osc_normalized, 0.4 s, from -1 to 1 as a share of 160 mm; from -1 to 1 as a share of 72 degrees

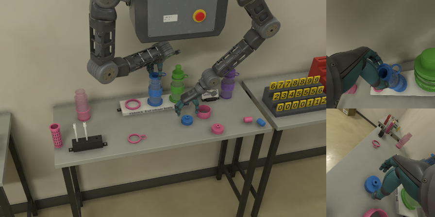R 146 -126 67, 1 1 -100, 8 100 1, 80, tips 14 -1 124, 24 94 126, 6 94 125, -10 40 66. L 329 6 204, 0 1 -100, -93 -37 0, 59, tips 15 -6 124, 24 -80 125, 6 -80 125, -11 -43 56. Base. Camera -1210 346 1213, 76 -19 -62, -23 -97 1

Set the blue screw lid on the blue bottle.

[0.000, 0.000, -0.003, 0.000, 0.000, 0.000, -0.64, 0.003, 0.009, 0.000, 0.000, -0.010, 0.000, 0.001, -0.013, 0.002, 0.000, 0.000, 0.000, 0.000, 0.001, -0.026, 0.000, 0.000, 0.000, 0.07, 0.000, -0.009, 0.000, 0.000, 0.000, 0.000, 0.000, 0.007, -0.003, 0.000, 0.000, 0.000, 0.000, 0.000, 0.000]
